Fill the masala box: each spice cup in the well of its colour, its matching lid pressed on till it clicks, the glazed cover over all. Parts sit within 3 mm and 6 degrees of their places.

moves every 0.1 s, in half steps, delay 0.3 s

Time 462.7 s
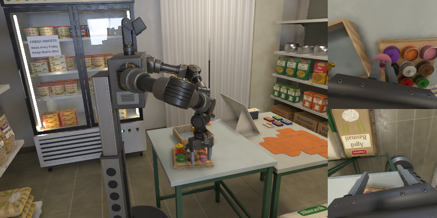C518 R536654506500600500407500463080e510554460 L551671608499600500474500404015e545575662

hold
hold
hold
hold
B500500496
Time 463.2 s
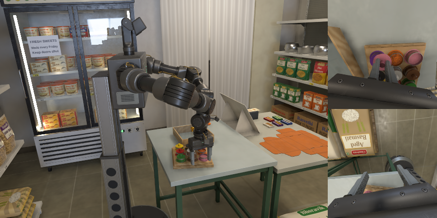C518 R536654506500600500407500463080e509554460 L553671600500600500474500404015e544576654

B500500482
B500500463
R496500496 L498498496 B500500448
L497498492502502500500 B500500441
L497498494 B500500442
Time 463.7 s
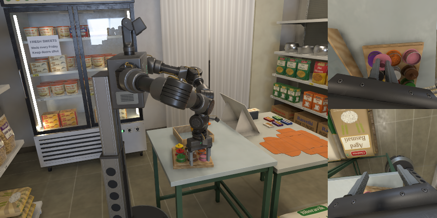C518 R531653502500600500405500468080e502554457 L553671595500600499468499405015e547576649

B500500450
B500500466
B500500484
R505498506 L503500508498498500500
hold
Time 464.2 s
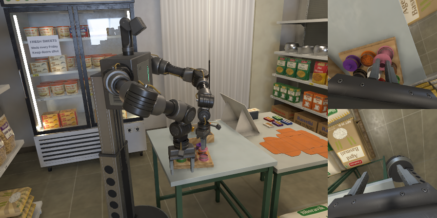C518 R509654484500600501401500487080e473554446 L549671571500600501450501413015e553576626

hold
hold
hold
L498506498
L500514496
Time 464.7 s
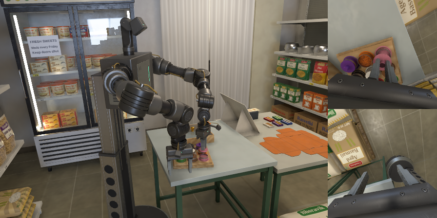C518 R509654484500600500401500487080e472554446 L549671571500600500451500413015e554576626

L500516496
L499512494
L500508496
hold
hold
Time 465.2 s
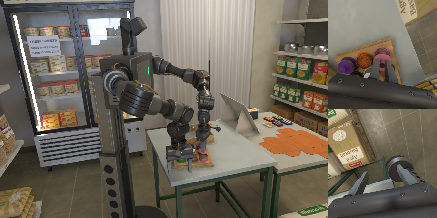C518 R509654484500600500401500487080e472554446 L549674570500600500451500413015e553577624

hold
L500514504
L502526504
L500532502
L502528500
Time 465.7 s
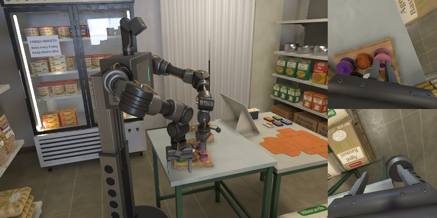C518 R509654484500600500401500487080e472554446 L549675570500600500451500413015e552578624

L500530500
L500528500
L498528502
hold
L498514502
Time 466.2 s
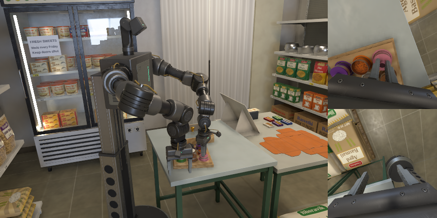C518 R508653484500600500401500487080e472554446 L549681570500600500451500413015e551582623

L498500502
L498496502
hold
hold
hold
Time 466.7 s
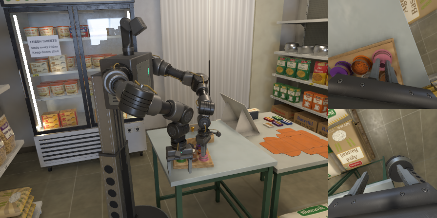C518 R509654484500600500401500487080e472554446 L549681570500600500451500413015e551582624

hold
hold
hold
hold
hold
